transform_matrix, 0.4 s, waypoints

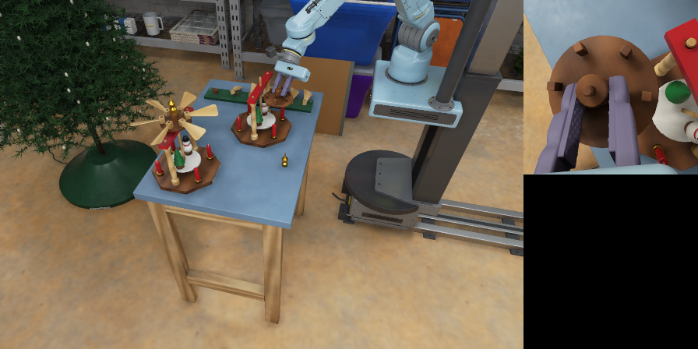R 486 471 974, 22 67 -71, 95 -31 0, 21. Base. Camera 261 1422 1580, 20 -68 -71, -96 -27 -2
matrix: 0.219 0.951 0.219 0.486 0.673 -0.309 0.672 0.471 0.706 0.000 -0.708 0.974; gripper: 0.021
base: 0.000 0.000 0.000

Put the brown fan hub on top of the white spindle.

matrix: 0.214 0.953 0.216 0.513 0.674 -0.304 0.674 0.410 0.708 0.001 -0.707 1.011; gripper: 0.000
